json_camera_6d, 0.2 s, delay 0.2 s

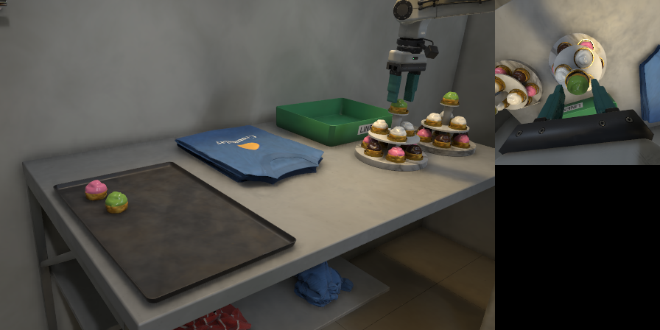R 418 -185 1177, -5 93 36, -89 13 -44, 51. Base. Camera 410, 5 -93 -36
{"arm": {"position": [0.418, -0.185, 1.177], "rotation": [0.455, 0.344, -0.821, -0.889, 0.125, -0.440], "gripper": 0.051}, "base": [0.000, 0.000, 0.000]}

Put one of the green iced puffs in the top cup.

{"arm": {"position": [0.411, -0.217, 1.112], "rotation": [0.455, 0.346, -0.821, -0.889, 0.126, -0.440], "gripper": 0.094}, "base": [0.000, 0.000, 0.000]}
